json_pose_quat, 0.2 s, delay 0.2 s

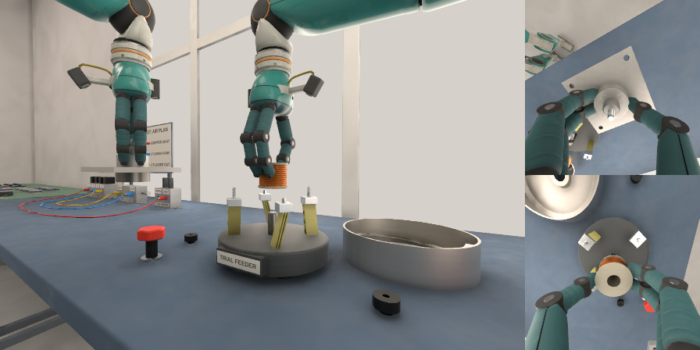R 569 32 149, 0 0 -100, -89 46 0, 37, tips 0 -27 144, 12 28 146, -12 27 146. L 559 267 168, 0 0 -100, 84 54 0, 38, tips 0 28 145, 12 -28 146, -12 -27 146. Base. Camera 188 9 144, 99 10 -2, 10 -99 0
{"right": {"position": [0.569, 0.032, 0.149], "rotation": [0.001, -0.518, 0.856, 0.000], "gripper": 0.037, "thumb": [0.000, -0.027, 0.144], "index": [0.012, 0.028, 0.146], "middle": [-0.012, 0.027, 0.146]}, "left": {"position": [0.559, 0.267, 0.168], "rotation": [0.001, 0.478, 0.879, 0.000], "gripper": 0.038, "thumb": [0.000, 0.028, 0.145], "index": [0.012, -0.028, 0.146], "middle": [-0.012, -0.027, 0.146]}, "base": [0.000, 0.000, 0.000]}

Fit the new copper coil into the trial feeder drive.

{"right": {"position": [0.569, 0.032, 0.106], "gripper": 0.023, "thumb": [0.000, 0.003, 0.131], "index": [0.012, 0.002, 0.137], "middle": [-0.012, 0.003, 0.138]}, "left": {"position": [0.558, 0.267, 0.171], "gripper": 0.023, "thumb": [0.000, -0.003, 0.132], "index": [0.012, -0.002, 0.137], "middle": [-0.012, -0.002, 0.137]}}
